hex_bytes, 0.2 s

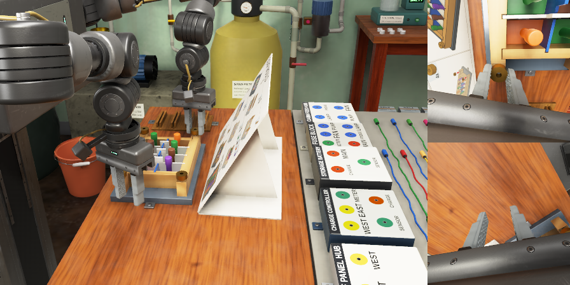R -176 501 758, 0 100 0, -83 0 56, 38. L -61 549 1160, 0 100 0, -94 0 33, 25. Base. Camera 624, -1 45 89, 100 2 0

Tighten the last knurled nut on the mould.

800800800800800800A707FD7FC8027FF802D0AFFC800800800
